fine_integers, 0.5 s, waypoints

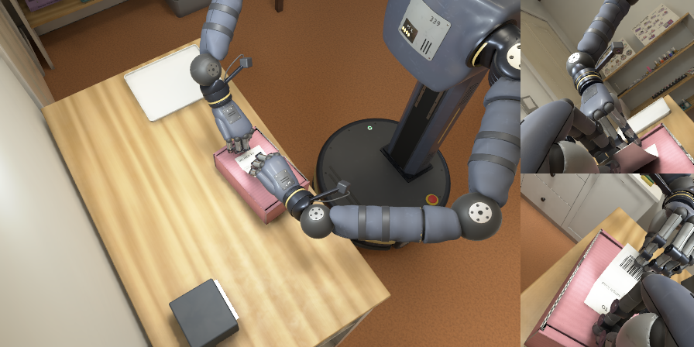R 578 -73 864, 0 3 -100, -10 99 3, 0, tips 13 43 124, 22 49 125, 4 52 125, -12 51 121, -27 53 110. L 574 34 903, 5 -67 -74, -5 74 -67, 0, tips 14 -38 123, 21 -50 124, 4 -52 125, -12 -48 121, -28 -50 110. Base. Camera 865 505 1891, -24 -41 -88, -85 52 -1
57785,-7344,86391,1517,-31354,-462,0,1342,4294,12404,2183,4949,12539,405,5240,12484,-1215,5124,12138,-2706,5321,10953,57372,3387,90303,-1062,29038,-11216,0,1440,-3816,12279,2069,-5017,12448,389,-5152,12456,-1215,-4799,12145,-2771,-4994,10963,0,0,0

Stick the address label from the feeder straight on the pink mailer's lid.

57777,-7210,85549,1535,-31304,-495,0,1543,5317,12014,2107,4566,12342,422,5133,12372,-1214,5151,12131,-2710,5314,10953,57482,3673,90837,-1043,29041,-11182,0,1623,-4452,12062,2065,-4553,12242,394,-4978,12385,-1213,-4769,12139,-2773,-4912,10964,-1,0,-3
